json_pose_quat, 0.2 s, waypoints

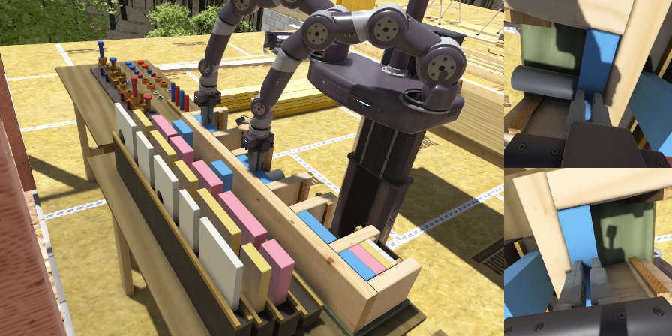R 325 -514 169, 1 0 -100, -100 1 -1, 13. L 328 -154 166, 0 0 -100, 100 1 0, 12. Base. Camera 960 674 841, -50 -67 -55, -83 54 10
{"right": {"position": [0.325, -0.514, 0.169], "rotation": [0.002, -0.705, 0.709, -0.003], "gripper": 0.013}, "left": {"position": [0.328, -0.154, 0.166], "rotation": [0.001, 0.703, 0.711, 0.000], "gripper": 0.012}, "base": [0.000, 0.000, 0.000]}

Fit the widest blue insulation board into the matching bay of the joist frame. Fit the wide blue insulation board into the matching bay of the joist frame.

{"right": {"position": [0.326, -0.514, 0.171], "rotation": [0.003, -0.705, 0.709, -0.002]}, "left": {"position": [0.327, -0.153, 0.165], "rotation": [-0.001, 0.703, 0.711, 0.002]}}
